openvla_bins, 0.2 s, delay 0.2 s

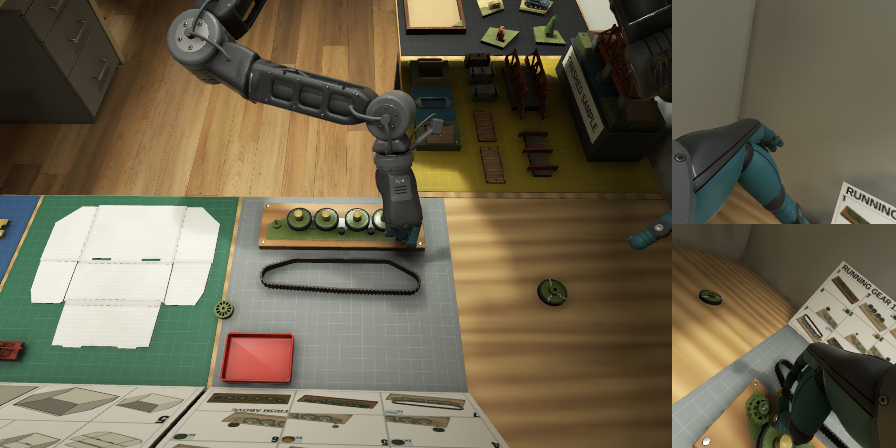R 121 15 804, 1 52 85, 15 84 -52, 5, tips 18 33 106, 18 60 108, 7 44 63, -10 42 56. L 343 48 402, -51 83 25, -65 -56 52, 96, tips 15 12 123, 21 -106 124, 4 -106 125, -13 -107 122. Base. Camera 748, -2 -52 -86

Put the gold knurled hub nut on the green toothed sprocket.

129 127 129 128 127 127 0 128 128 128 128 128 128 128 128 128 128 128 128 128 128 128 128 128 128 255 128 128 128 128 128 128 128 128 128 128 128 128 128 128 128
